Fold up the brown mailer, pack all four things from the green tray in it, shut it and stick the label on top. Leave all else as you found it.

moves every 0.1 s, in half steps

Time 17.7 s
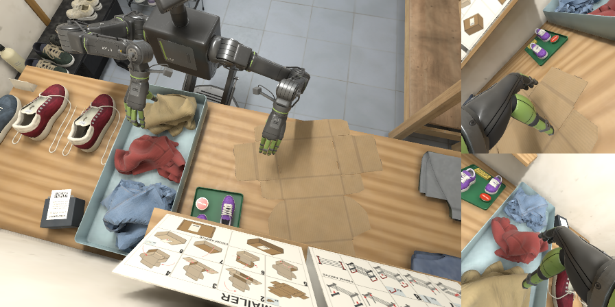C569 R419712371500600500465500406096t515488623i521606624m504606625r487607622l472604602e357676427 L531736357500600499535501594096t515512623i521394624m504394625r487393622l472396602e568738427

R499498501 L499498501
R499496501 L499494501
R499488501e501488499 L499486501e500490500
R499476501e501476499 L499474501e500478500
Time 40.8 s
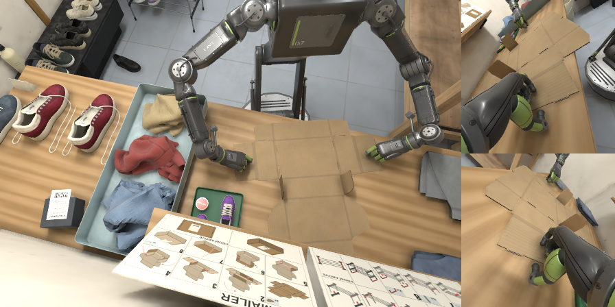C569 R503769341510599499599489494027t516517606i516576607m506544574r490541566l479539560e452696405 L652768351490599497597510521027t516483606i516424607m506457575r490460566l478461560e683719428

R518498505 L483500502
R511498504500500500500t501500500 L489500502
hold
hold
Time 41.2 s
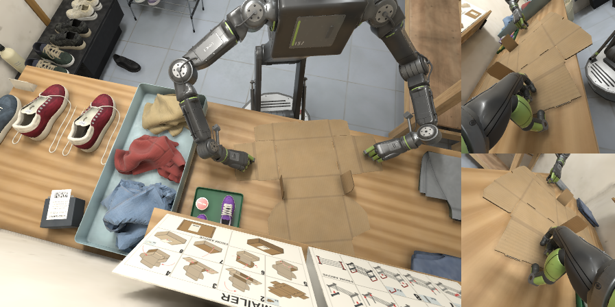C569 R506769341510599499599490494028t516517607i516576607m506544574r490541566l479539560e452696404 L649768351490599497597510521028t516483607i516424607m506457575r490460566l478461560e682719428

R503492503 L496492501
R505484503e496488498 L496484501t500499500
R507472502 L493472501
R508462503t500502499 L491464502
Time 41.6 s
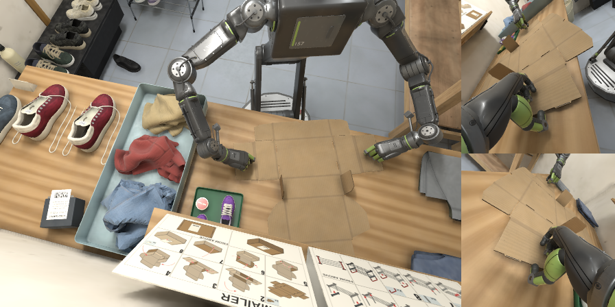C569 R506767341510599499599490494029t516516607i516576607m506544574r490541566l479539560e451694405 L649765351490599498597510521029t516484607i516424607m506457575r490460566l478461560e683718428

R512458505 L486458502
R518456505 L482456500
R525458504 L476458500t501497498
R528460505t501503499 L470460500
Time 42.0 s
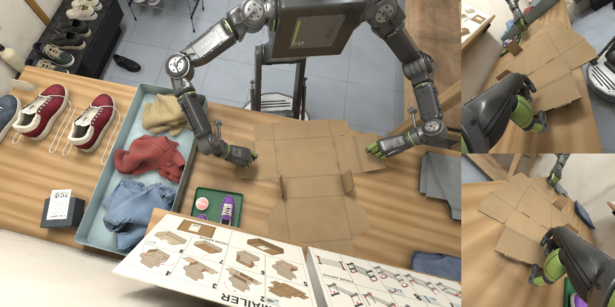C569 R509758342510599499599490493029t516516607i516576607m506544574r490541566l479539560e450691405 L647757351490599497597510521029t516484608i516424607m506457575r490460566l478461560e684716427

R532462503 L466462498
R534466505t501503498 L465468499t501497498
R535472506t501503498 L465474499e498494489
R525482504500500497500t500503499 L473484500
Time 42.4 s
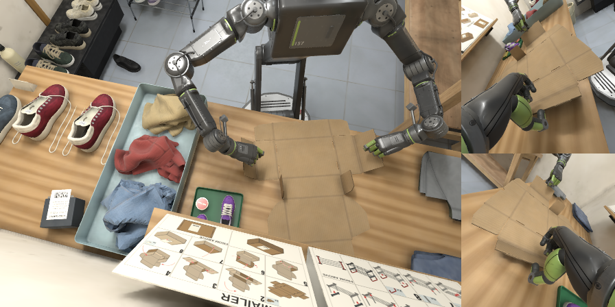C569 R515751342510599499599490493026t516518606i516576607m506544574r490541566l479539560e450689404 L641750350490599497597510521027t517482606i516424607m506457575r490460566l478461560e684715425

R494500502501500492500 L505500503498500510500t500498499
R459516499500500484500 L538518507496500517500t499499499
R444528497500500484500t500499500 L555530508498500515500t499501500
R449528497498500489500t500498501 L550528509498500510500t499502501
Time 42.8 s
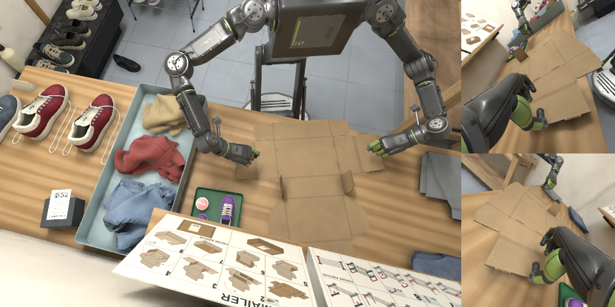C569 R510753342518598499598482493025t516520606i516576607m506544574r490541566l479539560e449691407 L645752351483598496596518521025t517480605i516424607m506457575r490460566l478461560e685716428

R469520498 L531518505
R487506501 L511506504t500502501
Rt500499500 L501498501500500500500
hold
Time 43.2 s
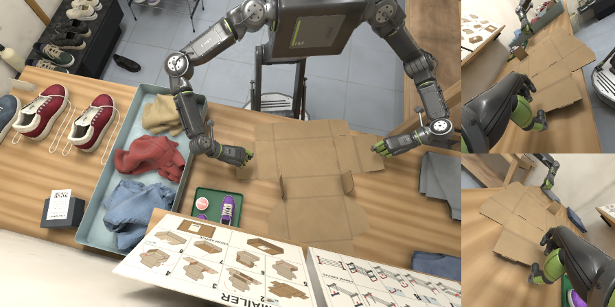C569 R505757341521598498598479494027t516518607i516576607m506544574r490541566l479539560e449692408 L650755351480598496596521521027t516483607i516424607m506457575r490460566l478461560e685716429

R501496507 L500496506
R500492530 L498490528
R498488555500500503500e472472538 L497484556500500497500
R502486578501502504500 L492484582502498496500
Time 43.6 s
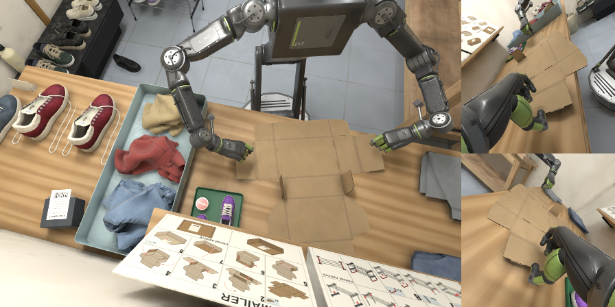C569 R505756347520598498598480494027t516517606i516576607m506544574r490541566l479539560e446689412 L650754357481598496596520521028t516483607i516424607m506457575r490460566l478461560e688715435

R513488590501502504500 L483488590502498496500
R526496592501502507500 L462494581500498494500
R537504587501504507500 L442502562502498493500
R555518569502504506500 L428518545503498492500
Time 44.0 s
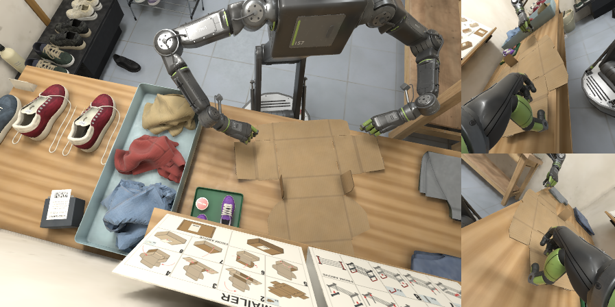C569 R511755368515599498598485491027t516517606i516576607m506544574r490541566l479539560e440682423 L640753375486599496596514523028t516483607i516424607m506457575r490460566l478461560e694710449

R569532548502502506500 L421532535503498495500
R573546534502500506500 L426546528502498496500
R564548524501502504500 L439550522502500496500
R538540512 L467542514
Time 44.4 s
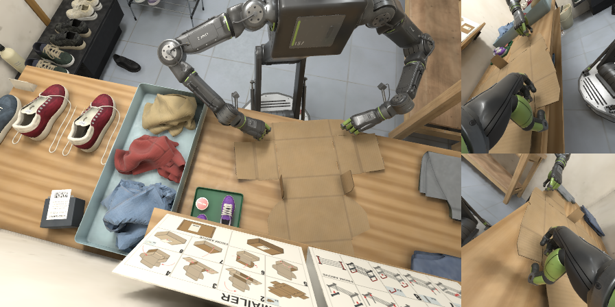C569 R525765375511599500599489489027t516517606i516576607m506544574r490541566l479539560e443688419 L626763381489599498597511524028t516483607i516424607m506457575r490460566l478461560e690715451

R514532507499500501500 L487532506
R501524501e505506490 L500524503
R499518501 L500518503
R500510500 L500510500
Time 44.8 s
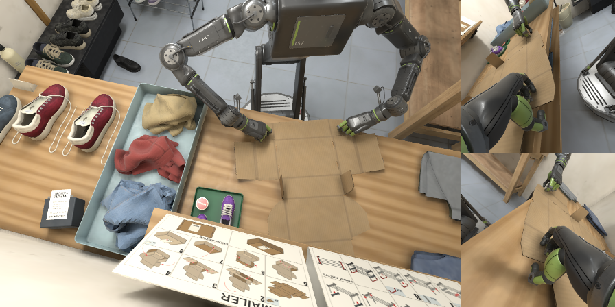C569 R526769375510599499599490490027t516518606i516576607m506544574r490541566l479539560e444690417 L626767381489599498597511524028t516483607i516424607m506457575r490460566l478461560e688718451

R499508501 L500504500
Li500499501
hold
R500506500 L500500500
R506502500 L494498500
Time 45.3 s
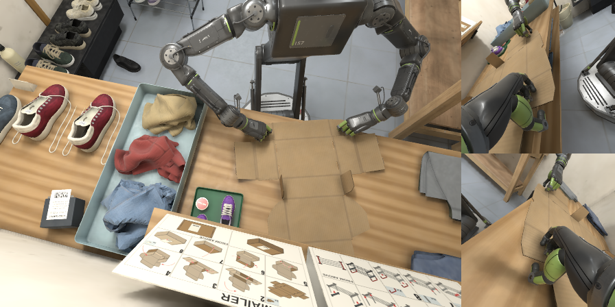C569 R526769375510600498599490490027t516518606i516576607m506544574r490541566l479539560e444690417 L625768381489599498597511524028t516483607i516424607m506457575r490460566l478461560e688718451

R513498499 L486496499
R518498500 L480496499
R518498503t500499500 L483498499
R511498504
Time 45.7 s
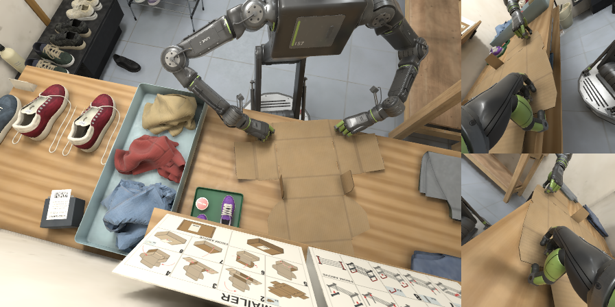C569 R529769375510600499599490490029t516516607i516576607m506544574r490541566l479539560e445691415 L622767381490599498597511524029t516484607i516423608m506457575r490460566l478461560e687720450

hold
Rt500501500 Lt500499499
hold
L496498501t500498499
R503492503t501502499 L496490501
R503484503 L496482501i500500499
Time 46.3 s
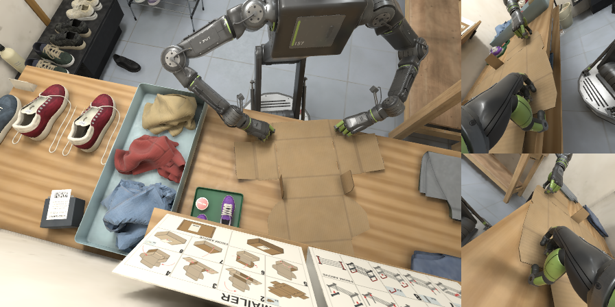C569 R529769375510599499599490490029t515516607i516576607m506544574r490541566l479539560e445691416 L622767381490599498597511524029t516484607i516423608m506457575r490460566l478461560e687720450

R506470500t501503499 L493470501500498500500
R510458502 L490460501
R518452503 L482452500t500497498
R525450504t501504498 L475450498
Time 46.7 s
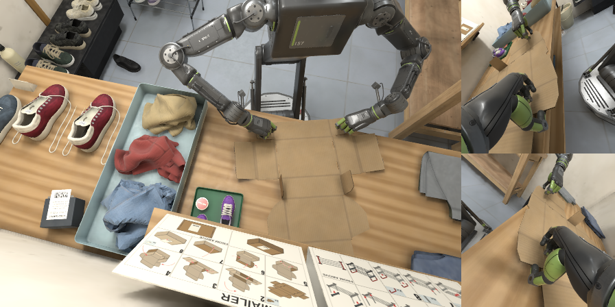C569 R530761375510599499599490490029t516515608i516576607m506544574r490541566l479539560e444689416 L621760381490599498596510524029t516484607i516423607m506457575r490460566l478461560e688718448

R535452506 L466452498
R542458505t501504498 L458458497
R545464503t500499500 L455464497
R549472504t499498501 L452472497t500501500
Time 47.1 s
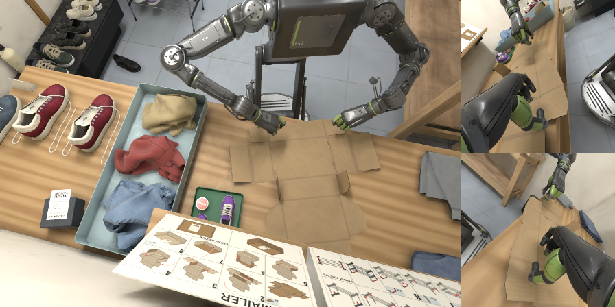C569 R539752376510599499599490490025t517519606i516576607m506544574r490541566l479539560e446689412 L612751380490599498596511524025t516480606i516423607m506457575r490460566l478461560e686720442

R552484507501496499500 L446484497500496500500t500502501
R556496506500494497500 L442498495499492501500
R556512506499490499500e535522455 L442512495499486501500
R555524508499488499500 L448524495497482503500
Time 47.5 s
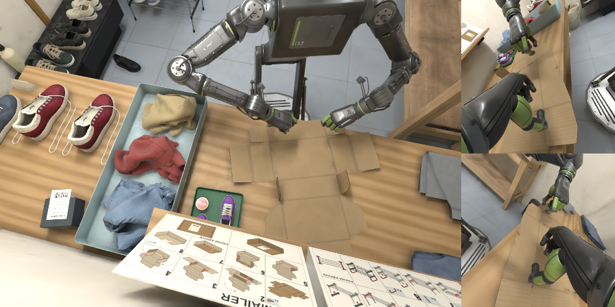C569 R551752377511599499599489494027t516518607i516576607m506544574r490541566l479539560e452694403 L600750379489599497595511530027t516482606i516423607m506457575r490460566l478461560e679726436

R549534507499486496500 L454536496498478504500
R542542508500484497500 L460544498498478504500
R532544506500486497500 L470546500499482501500
R521544506500490497500 L480544499499488501500
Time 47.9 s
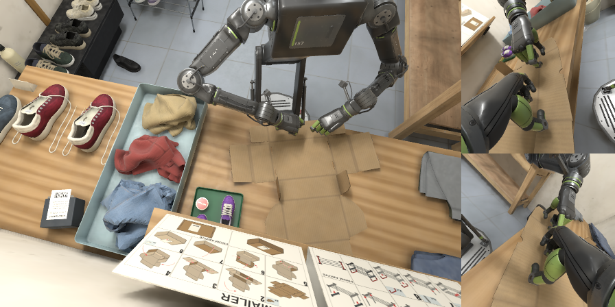C569 R560760378513599501599487505027t516518607i516576607m506544574r490541566l479539560e460700397 L592759378488599495589513544027t516482606i516423607m506457575r490460566l478461560e671733440

R513536502 L487536501499494501500
R507524502 L493526501
R503512503
R500498503 L501498501
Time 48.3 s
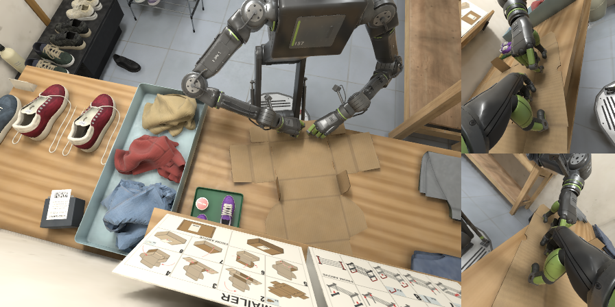C569 R562766378514599501599486507027t516518607i516576607m506544574r490541566l479539560e462704397 L590765377487599494588514546027t516482606i516423607m506457575r490460566l478461560e669735442

R497474503 L504474502e499500499
R491448502 L510450502
R482428500500504500500 L517428504500504500500
R472416498499506501500 L525414504501508499500
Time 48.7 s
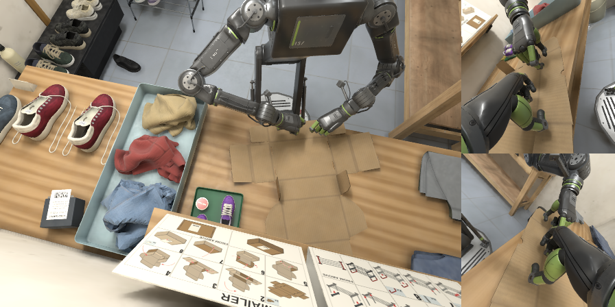C569 R560757378514599501599486506027t516518607i516576607m506544574r490541566l479539560e459699397 L592756378487599494588514545027t516482606i516423607m506457575r490460566l478461560e671733440

R458418497500508503500 L541414507500512497500
R444426497500512503500 L555424508500516497500
R439444498501510501500 L562444509501516499500
R442462498501508501500 L558460508501512499500
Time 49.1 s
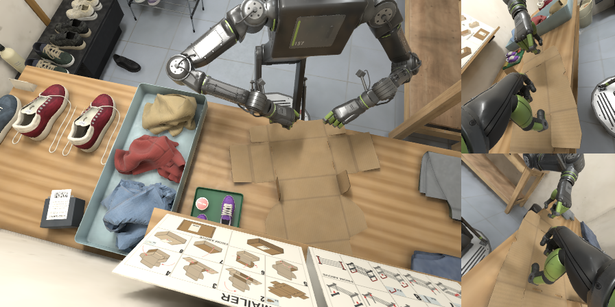C569 R549742377513599500599487499027t516518607i516576607m506544574r490541566l479539560e450689404 L602740379488599495593512536027t516482606i516423607m506457575r490460566l478461560e681724436

R465480499 L537480505
R487494501
hold
R500500500 L500498500
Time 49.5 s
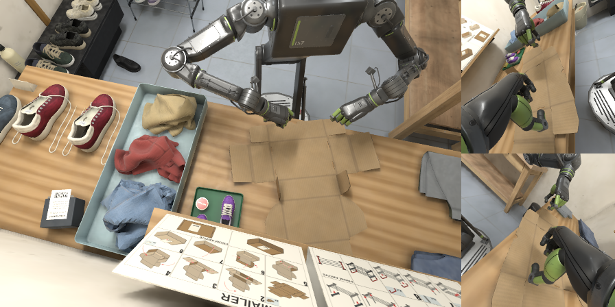C569 R544739377512599500599488497027t516518607i516576607m506544574r490541566l479539560e447687408 L607738380489599496593512534027t516482606i516423607m506457575r490460566l478461560e684720437

hold
hold
L501500501
hold
hold
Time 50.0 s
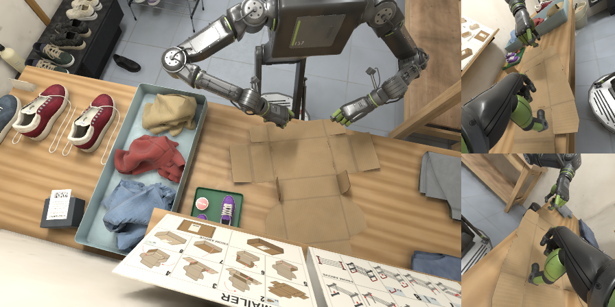C569 R544739377512599500599488497027t516518607i516576607m506544574r490541566l479539560e447687408 L607738379489599496593512534027t516482606i516423607m506457575r490460566l478461560e684720437

hold
R473502497 L512500505500502500500
R447508491499502501500 L525506507500504500500
R428518489499504501500 L533512511500506500500
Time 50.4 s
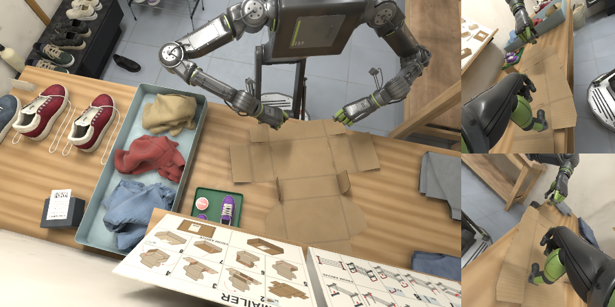C569 R537741375512599499599488496027t516518607i516576607m506544574r490541566l479539560e445685412 L611739380489599496594512532027t516482606i516423607m506457575r490460566l478461560e686719439

R421526487500504500500 L536520511500506500500e515488532
R423538485501504501500 L536534511501506499500
R433550487 L532546509501506499500
R458562492 L521560506
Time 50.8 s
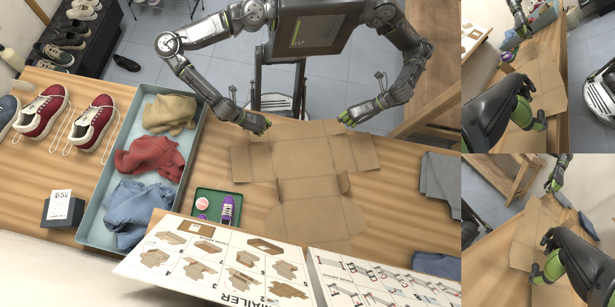C569 R522749373511599500599489494027t516518607i516576607m506544574r490541566l479539560e441682421 L617746382489599497595511528027t516482606i516423607m506457575r490460566l478461560e689717446

R480572496499502501500 L511570504
R496566498e508518488 L503564503
R500552500 L500554503
R503538500 L497540503
